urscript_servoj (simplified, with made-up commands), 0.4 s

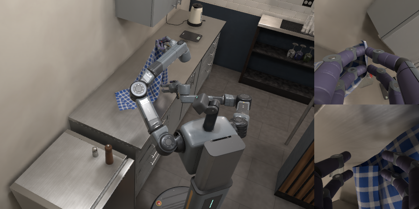R joints 73 46 -89 110 19 -57 -15, 792 -68 999, 83 15 -53, -17 98 0, 62, tips 22 -41 176, 22 40 176, -22 40 176, -22 -40 176. L joints 114 17 -84 77 -147 83 29, 831 4 1393, 95 26 -17, 30 -61 73, 0, tips 21 5 174, 22 -9 178, -22 -8 177, -22 10 177. Torso joints 608. Camera -801 678 2449, 67 -28 -69, -33 -94 7
right: servoj([1.2694, 0.7977, -1.5458, 1.9190, 0.3387, -0.9986, -0.2565])
right: rq_move(151)
right: set_thumb([0.022, -0.041, 0.176])
right: set_index([0.022, 0.040, 0.176])
right: set_middle([-0.022, 0.040, 0.176])
right: set_ring([-0.022, -0.040, 0.176])
left: servoj([1.9958, 0.3035, -1.4617, 1.3472, -2.5617, 1.4489, 0.5017])
left: rq_move(255)
left: set_thumb([0.021, 0.005, 0.174])
left: set_index([0.022, -0.009, 0.178])
left: set_middle([-0.022, -0.008, 0.177])
left: set_ring([-0.022, 0.010, 0.177])
set_torso([0.608])

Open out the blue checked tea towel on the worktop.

right: servoj([1.2691, 0.7974, -1.5457, 1.9189, 0.3382, -1.0000, -0.2556])
right: set_index([0.022, 0.041, 0.176])
right: set_middle([-0.022, 0.041, 0.176])
left: servoj([1.9957, 0.3040, -1.4615, 1.3478, -2.5621, 1.4485, 0.5026])
left: set_thumb([0.022, -0.021, 0.159])
left: set_index([0.022, 0.035, 0.148])
left: set_middle([-0.022, 0.037, 0.148])
left: set_ring([-0.022, -0.035, 0.148])
